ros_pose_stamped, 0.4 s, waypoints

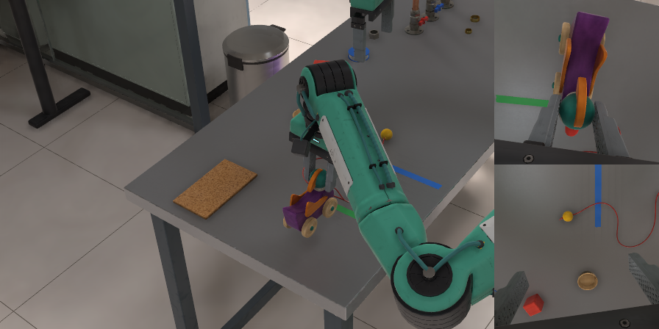R 616 48 1044, 0 0 -100, 0 100 0, 110. L 584 334 925, 10 -1 -99, 99 -14 10, 35. Camera 77 1238 1812, 46 -63 -63, -84 -53 -8
right_pose: {position: {x: 0.6160, y: 0.0485, z: 1.0442}, orientation: {x: 0.000, y: -1.000, z: 0.001, w: 0.001}}
right_gripper: {position: 0.1100}
left_pose: {position: {x: 0.5836, y: 0.3340, z: 0.9248}, orientation: {x: 0.753, y: 0.656, z: 0.034, w: 0.039}}
left_gripper: {position: 0.0347}

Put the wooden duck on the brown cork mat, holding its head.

right_pose: {position: {x: 0.6160, y: 0.0484, z: 1.0442}, orientation: {x: 0.000, y: -1.000, z: 0.000, w: 0.001}}
left_pose: {position: {x: 0.7433, y: 0.3137, z: 0.9293}, orientation: {x: 0.752, y: 0.657, z: 0.037, w: 0.039}}
left_gripper: {position: 0.0199}
